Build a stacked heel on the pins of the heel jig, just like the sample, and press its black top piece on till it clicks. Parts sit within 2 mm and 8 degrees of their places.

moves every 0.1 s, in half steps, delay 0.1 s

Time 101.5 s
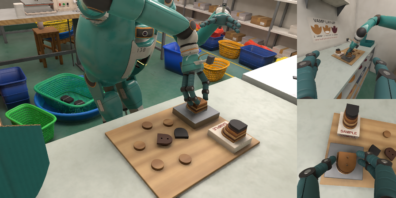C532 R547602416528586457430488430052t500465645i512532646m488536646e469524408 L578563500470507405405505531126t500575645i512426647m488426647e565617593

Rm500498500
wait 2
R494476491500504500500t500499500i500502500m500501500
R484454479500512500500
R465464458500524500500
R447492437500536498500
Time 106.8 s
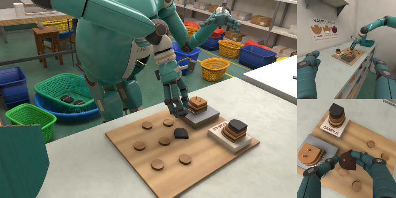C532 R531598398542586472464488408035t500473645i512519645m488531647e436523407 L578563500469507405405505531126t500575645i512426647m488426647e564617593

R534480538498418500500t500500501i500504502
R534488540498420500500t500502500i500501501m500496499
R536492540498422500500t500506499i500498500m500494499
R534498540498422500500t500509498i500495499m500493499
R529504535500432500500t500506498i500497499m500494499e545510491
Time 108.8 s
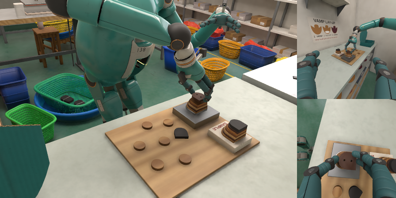C532 R545597417543586528571488430036t500473646i512521646m488531647e448528405 L578564500470507405405504531126t500575645i512426647m488426647e565617593

R500510500
R500512500t500501499i500501500
R502512500t500501500m500499500
R502506498t500500501i500499500m500499500
R502502498t500498500i500501500m500502500
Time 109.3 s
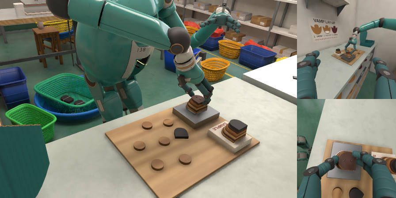C532 R546600417543586528571488430036t500473645i512522646m488531647e448529405 L578563500470507405405504531126t500575645i512426647m488426647e565617593

R502502498t500497500i500503500m500504500
Rt500496500i500505500m500505500
Rt500493500i500511500m500506500
Rt500493500m500501500
Rm500498499
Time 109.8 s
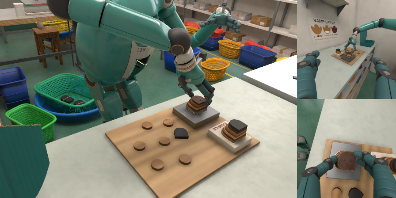C532 R546600417543586528571488430049t500467646i512529646m488537647e449529404 L578564500470507405405504531126t500575645i512426647m488426647e565617593

Rt500499499
Rt500501500
Rm500499500
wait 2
R494478489497510507500t500499500i500502500m500501500
R485460474492524514500
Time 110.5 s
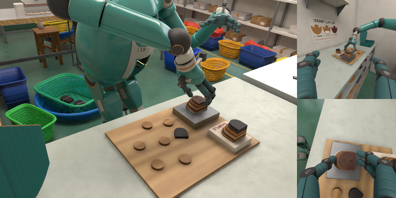C532 R546600417543586528571488430052t500465646i512533646m488534646e449529404 L578563500470507405405504531126t500575645i512426647m488426647e565617593

R473468454489540527500
R461490438489554537500e514466508
R460512430490560541500
R462532432492560540500
R468550441497550535500
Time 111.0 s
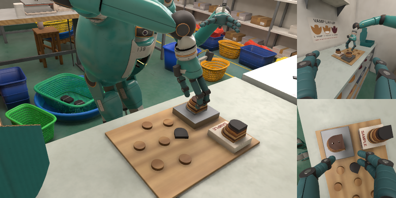C532 R537597401522597504535496407054t500464646i512535646m488535646e453522406 L578563500470507405405505531126t500575645i512426647m488426647e564616593

R474552452499540529500
R481546465500530522500
R487534474501522516500
R493518487
R495508497500504502500
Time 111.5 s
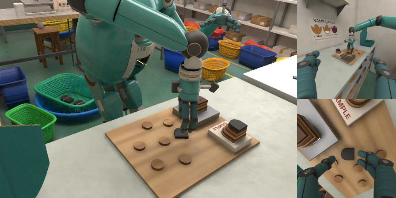C532 R531608391502600500507500400054t500464646i512535646m488535646e461526406 L578563500470507405405504531126t500575645i512426647m488426647e564616593

hold
hold
R500510500
R500522500
R500528500
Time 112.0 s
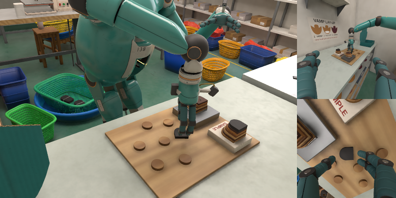C532 R531610390501600500505500400054t500464646i512535646m488535646e461526406 L578563500470507405405505531126t500575645i512426647m488426647e564616593

R500526500e508502500
R500520500e506500501
R500512500
R500506500
hold
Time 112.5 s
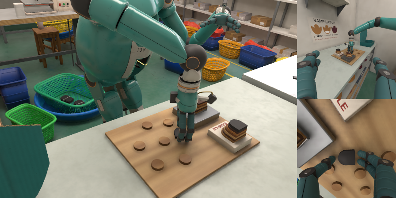C532 R531615390501600500505500400054t500464646i512535646m488535646e463528406 L578563500470507405405505531126t500575645i512426647m488426647e565617593

hold
Rt500504500i500496501m500496501
Rt500505500
Rt500505500i500495500m500495500
Rt500505500i500494500m500495500
R498504502t500505500m500495500
